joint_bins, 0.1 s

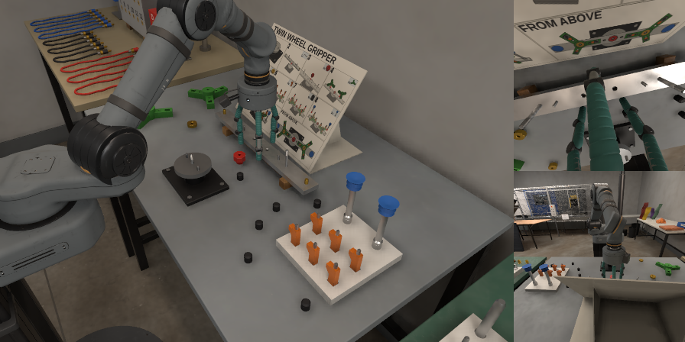R joints 26 -44 44 85 -16 60 -28, 610 67 890, 1 0 -100, 50 -87 0, 90. Torso joints 742. Base. Camera 106 -686 1523, 43 65 -63, 83 -56 0

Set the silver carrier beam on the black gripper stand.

128 128 128 128 128 128 128 112 128 128 128 128
